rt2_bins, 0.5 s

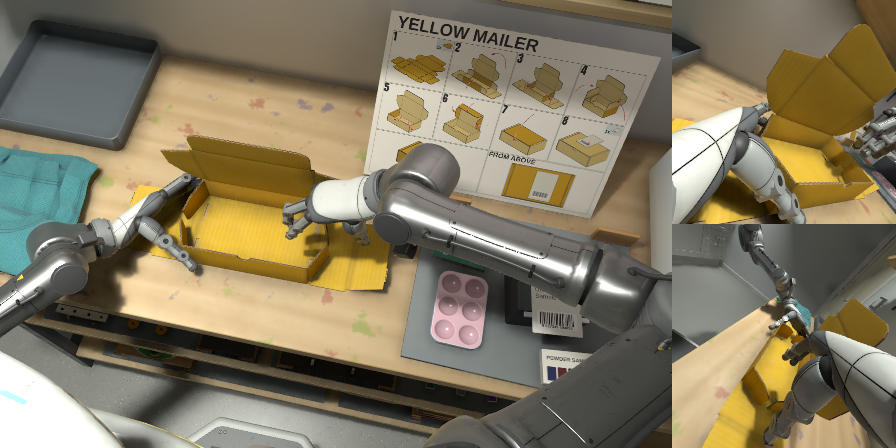R 495 -112 102, 1 8 -100, -1 100 8, 102, tips 9 -8 134, 26 110 136, 7 110 136, -11 44 71. L 492 105 38, 0 -93 -38, -100 0 0, 104, tips 8 15 131, 29 -158 100, 6 -144 126, -19 -156 105. Base. Camera 101 -188 969, 43 7 -90, 20 -98 2

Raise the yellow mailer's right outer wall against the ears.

0 138 73 100 136 128 128 5 128 128 128 128 128 128 128 128 128 128 128 128 128 128 128 128 128 128 0 128 128 128 128 128 128 128 128 128 128 128 128 128 128 128
